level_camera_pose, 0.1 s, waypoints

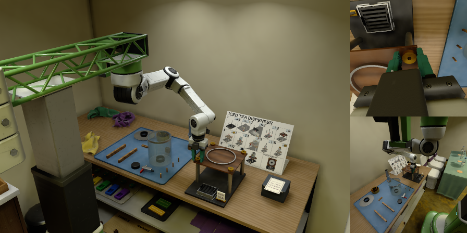R 108 904 1399, 0 100 0, -90 0 44, 36. Base. Camera 1073, -1 42 91, 100 2 0
R527726600500600500410500544036 B500500500

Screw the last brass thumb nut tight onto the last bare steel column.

R527726600500600500403500476036
